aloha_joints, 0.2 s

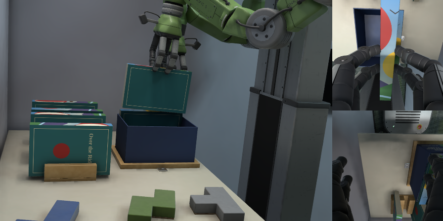R joints -4 -68 48 131 122 145 34, 200 -190 205, 0 0 -100, -4 100 0, 126, tips 18 -74 147, 18 74 147, -18 74 147, -18 -74 147. L joints -53 -50 87 82 110 152 -103, 288 -31 261, 14 0 -99, 1 -100 0, 17, tips 18 17 146, 18 -17 146, -18 -18 146, -18 16 146. Torso joints 827. Camera 617 1116 372, -29 -94 -19, -96 28 9
[-0.925, -0.871, 1.523, 1.427, 1.914, 2.645, -1.794, 0.14, 0.018, 0.017, 0.146, 0.018, -0.017, 0.146, -0.018, -0.018, 0.146, -0.018, 0.016, 0.146, -0.063, -1.180, 0.840, 2.283, 2.134, 2.531, 0.591, 1.00, 0.018, -0.074, 0.147, 0.018, 0.074, 0.147, -0.018, 0.074, 0.147, -0.018, -0.074, 0.147, 0.827]

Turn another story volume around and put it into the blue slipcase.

[-0.911, -0.848, 1.490, 1.425, 1.938, 2.631, -1.786, 0.02, 0.018, -0.009, 0.132, 0.018, 0.021, 0.124, -0.018, 0.019, 0.124, -0.018, -0.023, 0.123, -0.063, -1.179, 0.840, 2.283, 2.134, 2.531, 0.591, 1.00, 0.018, -0.074, 0.147, 0.018, 0.074, 0.147, -0.018, 0.074, 0.147, -0.018, -0.074, 0.147, 0.827]
